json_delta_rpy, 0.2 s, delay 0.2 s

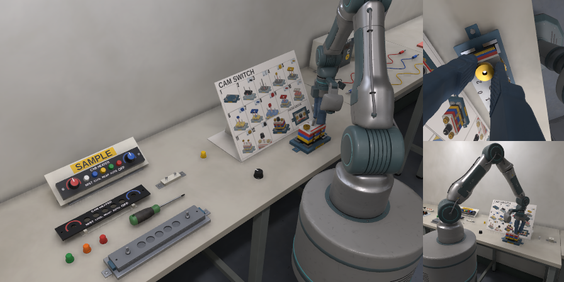R 433 -251 92, -12 5 -99, -88 46 13, 24. Base. Camera -475 775 956, 69 -42 -59, -52 -86 0

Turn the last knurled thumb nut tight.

{"arm": {"position": {"x": 4.3, "y": 2.4, "z": -0.1}, "rotation": {"roll": -0.2, "pitch": -0.3, "yaw": -25.8}, "grip": 0.20}}
